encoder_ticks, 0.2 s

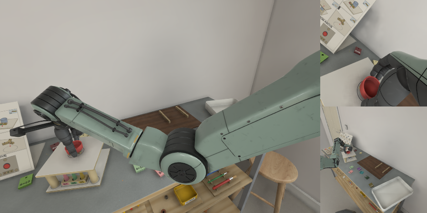R joints -50 42 72 -26 -86 41, 609 514 128, 2 1 -100, 100 8 3, 65, tips 20 13 149, 31 97 150, 8 97 150, -13 50 70. Torso joints 656. Base. Camera 77 376 500, 81 -36 -46, -43 -90 -5
1477,2531,2869,1749,1071,2510,65,20,13,149,31,97,150,8,97,150,-13,50,70,656,0,0,2048

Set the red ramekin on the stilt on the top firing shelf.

1477,2533,2871,1749,1068,2508,66,20,14,149,31,98,150,8,99,150,-13,48,78,656,0,0,2048
